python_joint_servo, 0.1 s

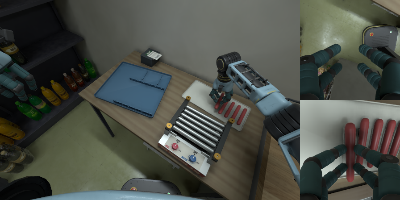R joints 61 30 -59 54 51 -98 139, 564 -327 790, -13 -23 -96, -50 -82 26, 10, tips 19 -12 131, 19 14 130, -19 13 131, -19 -12 131. L joints 109 92 -79 122 -74 115 -64, 331 384 1069, 0 -1 -100, -13 -99 1, 28, tips 19 22 131, 19 -22 131, -19 -22 131, -19 22 131. Torso joints 655. Base. Camera 127 7 1345, 58 5 -81, 8 -100 0
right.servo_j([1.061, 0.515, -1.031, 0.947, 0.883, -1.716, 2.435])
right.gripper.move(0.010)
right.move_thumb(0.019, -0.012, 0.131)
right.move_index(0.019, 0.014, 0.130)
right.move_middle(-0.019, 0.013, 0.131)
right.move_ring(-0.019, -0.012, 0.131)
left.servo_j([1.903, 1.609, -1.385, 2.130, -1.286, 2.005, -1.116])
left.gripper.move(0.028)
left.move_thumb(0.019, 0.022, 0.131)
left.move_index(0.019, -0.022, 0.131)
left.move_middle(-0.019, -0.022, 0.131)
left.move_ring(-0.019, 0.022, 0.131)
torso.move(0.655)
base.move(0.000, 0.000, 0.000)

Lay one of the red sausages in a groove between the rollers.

right.servo_j([1.022, 0.696, -1.048, 1.358, 0.980, -1.766, 2.317])
right.gripper.move(0.000)
right.move_thumb(0.019, -0.007, 0.129)
right.move_index(0.019, 0.007, 0.128)
right.move_middle(-0.019, 0.004, 0.127)
right.move_ring(-0.019, -0.004, 0.128)
left.servo_j([1.904, 1.609, -1.384, 2.130, -1.286, 2.006, -1.115])
left.move_index(0.019, -0.023, 0.131)
left.move_ring(-0.019, 0.021, 0.131)
